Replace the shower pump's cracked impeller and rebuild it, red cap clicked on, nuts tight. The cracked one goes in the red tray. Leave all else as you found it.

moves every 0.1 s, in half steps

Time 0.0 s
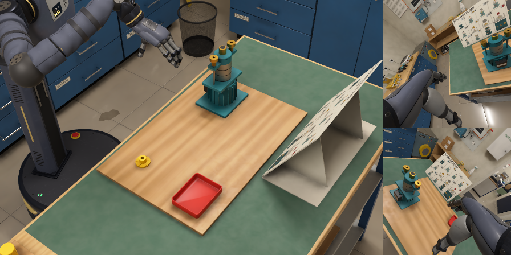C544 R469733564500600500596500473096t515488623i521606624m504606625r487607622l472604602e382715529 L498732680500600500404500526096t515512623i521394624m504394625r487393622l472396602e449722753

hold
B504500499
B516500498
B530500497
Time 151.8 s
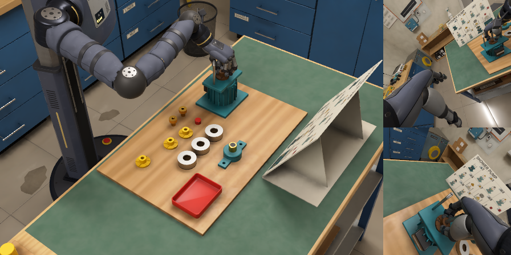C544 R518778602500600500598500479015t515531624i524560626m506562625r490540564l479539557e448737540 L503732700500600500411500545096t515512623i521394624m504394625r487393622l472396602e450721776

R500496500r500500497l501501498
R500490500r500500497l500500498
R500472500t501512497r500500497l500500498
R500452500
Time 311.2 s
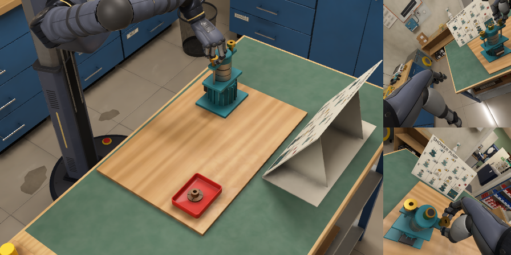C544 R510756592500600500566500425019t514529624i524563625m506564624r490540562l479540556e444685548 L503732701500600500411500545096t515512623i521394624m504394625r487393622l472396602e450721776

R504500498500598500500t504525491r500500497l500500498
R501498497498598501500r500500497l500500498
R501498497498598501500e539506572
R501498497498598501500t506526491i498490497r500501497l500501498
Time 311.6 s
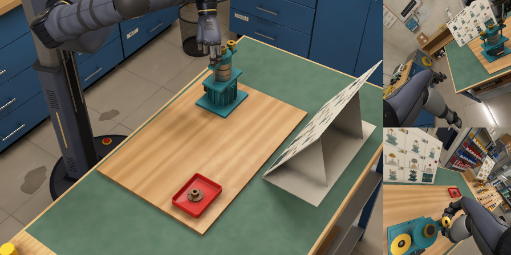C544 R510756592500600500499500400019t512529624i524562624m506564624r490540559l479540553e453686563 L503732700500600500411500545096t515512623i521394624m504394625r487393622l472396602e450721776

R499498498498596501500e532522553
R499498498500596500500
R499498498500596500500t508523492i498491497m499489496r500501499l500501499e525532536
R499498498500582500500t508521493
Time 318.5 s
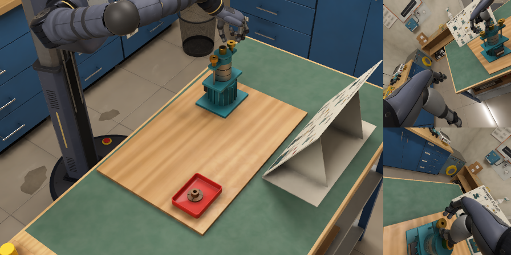C544 R525752612500600500599500513029t514525624i523569625m506569626r490540566l479539559e448689549 L503732700500600500411500545096t515512623i521394624m504394625r487393622l472396602e450721776

R499526498t501504500i500495500m500495500
R497518499t501505500e502504499
R498510501t500505500i500494500m500495500e501498502
Rt500501500i500499500m500499500
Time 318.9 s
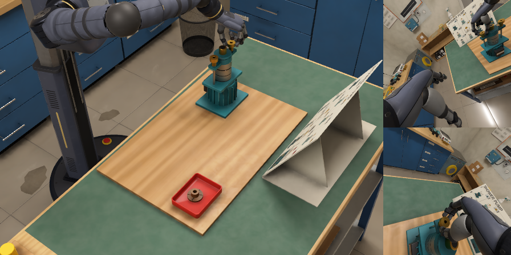C544 R525756612500600500599500513022t515528625i524565626m506564626r490540566l479539559e448691549 L503732700500600500411500545096t515512623i521394624m504394625r487393622l472396602e450721776

R500502500t501506498i500496498m500497498r500500499l500500499
Rt502513496i499493497m500494497r500500497l501500497
Rt502517495i499491497m500493497
R500500500500506500500t502519494i498490497m500492497r500500497l501501497
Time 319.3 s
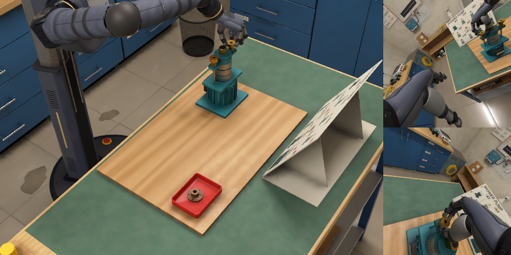C544 R525756612500600500599500513020t515529624i524564625m506563625r490540563l479539557e448691549 L503732700500600500411500545096t515512623i521394624m504394625r487393622l472396602e450721776

R500500500500544500500t503524492i498488497m500490496r500500497l501500498e514504520
R500500500500584500500t503524491i498487496l500500498
R501500502500604500500t505525491i498487496m499489495r500500497l500500498
R500500500498608501500m499488495l500500498e536482596
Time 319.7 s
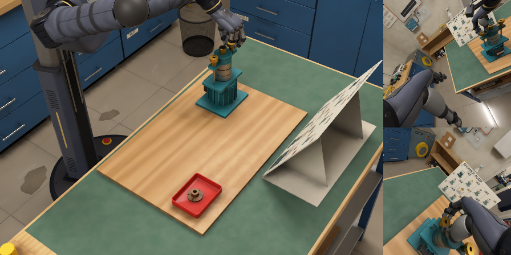C544 R525756612500600501588501453018t510530623i524563625m506563625r490540560l479540554e453689559 L503732700500600500411500545096t515512623i521394624m504394625r487393622l472396602e450721776

R502500499498610501500t510525491r500501497l500501498
R502498499498608501500l500501498
R500498500500598500500t512525491r500501498e540554569
R500498500499584498500e540578547
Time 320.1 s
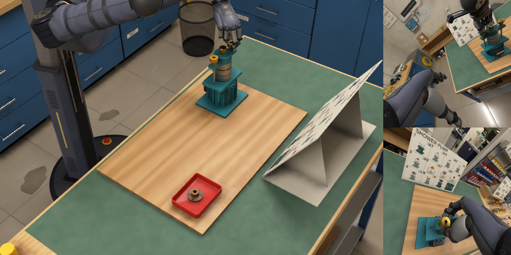C544 R525756612500600500532500405018t509530623i524562625m507564625r490541557l479541552e461694577 L503732701500600500411500545096t515512623i521394624m504394625r487393622l472396602e450721776

R499500498500562500500t514522492i498490497m499488495r500501499l500501499e530566536
R499500498500542500500t515521493i498491497e517540529
R499500498500524500500i498492497m499490496r499501499
Rt516519494r499501499
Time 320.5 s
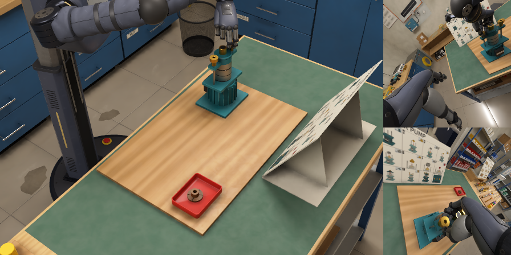C544 R525756612500600500505500400017t509531623i525563625m506562624r490542556l478542551e465703583 L503732701500600500411500545096t515512623i521394624m504394625r487393622l472396602e450721776

Rm500493497r500502499
Rt515518495i497490497
Rt512514496i498493498m500495498
R504500498501492502500t504505499i499497499m500498499r500499500
R504500500501476502500t500499500i500501500m500501500
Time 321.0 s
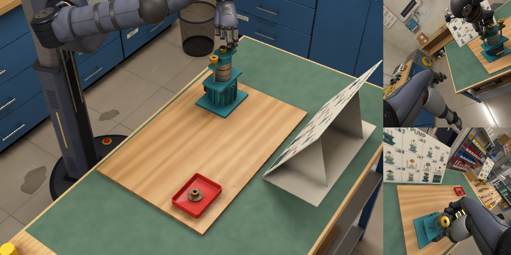C544 R525756612500600500508500400018t509530623i525564625m506562624r490543556l478542551e465703582 L503732700500600500411500545096t515512623i521394624m504394625r487393622l472396602e450721776

R504500500502446499500t500498500i500502500m500502500
R504500498502418499500t500497500i500503500m500503500
R502500499500404500500t500497500i500504500m500503500
R500500500500400500500t500497500i500502500e469490413
